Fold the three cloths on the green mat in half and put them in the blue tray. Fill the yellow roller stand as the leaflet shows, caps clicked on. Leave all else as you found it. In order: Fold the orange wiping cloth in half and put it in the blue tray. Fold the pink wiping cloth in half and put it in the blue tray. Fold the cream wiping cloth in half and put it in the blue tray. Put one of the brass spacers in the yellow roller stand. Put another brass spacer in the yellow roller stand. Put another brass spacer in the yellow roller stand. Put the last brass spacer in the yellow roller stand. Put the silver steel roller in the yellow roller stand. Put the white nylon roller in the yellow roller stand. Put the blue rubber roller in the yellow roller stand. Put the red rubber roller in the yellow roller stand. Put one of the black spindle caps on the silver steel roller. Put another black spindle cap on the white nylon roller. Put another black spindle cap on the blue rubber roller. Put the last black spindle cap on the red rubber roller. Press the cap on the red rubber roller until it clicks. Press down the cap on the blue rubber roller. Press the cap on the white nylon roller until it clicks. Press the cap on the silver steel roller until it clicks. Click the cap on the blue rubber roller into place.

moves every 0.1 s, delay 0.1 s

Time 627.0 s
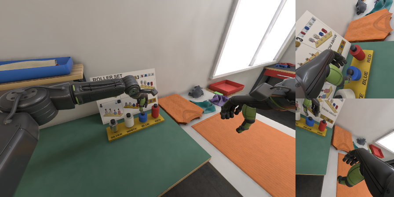C531 R576565316500600500492500600049t514515624i521579625m504579625r487580622l472581610e631556254 L494593372500600500469500405031t515473623i521428625m504426625r488427622l472425609e423541306 E500532

Lt500505501i500501500m500502500
L499501499
L499502499i500497501
hold
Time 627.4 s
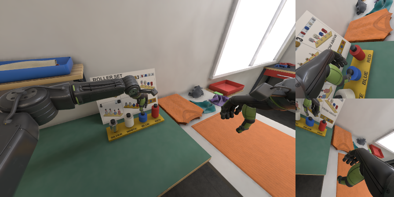C531 R576565316500600500492500600049t514515624i521579625m504579625r487580622l472581610e631556254 L494594372500600500469500405033t515477624i521429625m504429625r488428622l472426609e423541306 E500532

L499502499
L499502499
L500503499
L500503499
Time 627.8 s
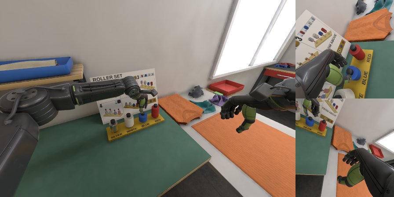C531 R576565316500600500492500600049t514515624i521579625m504579625r487580622l472581610e631556254 L494594372500600500469500405034t515478624i521429625m504429625r488428622l472426609e422541306 E500532

L500503499
L499503499
L499503499
L499504499
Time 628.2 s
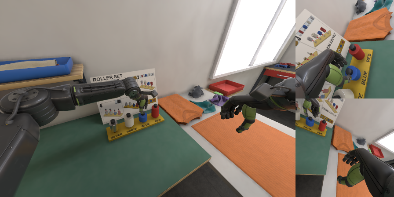C531 R576565316500600500492500600049t514515624i521579625m504579625r487580622l472581610e631556254 L494595372500600500469500405034t515478624i521429625m504429625r488428622l472426609e422542307 E500532

L499504499
L499504499
L500503499
L500503500
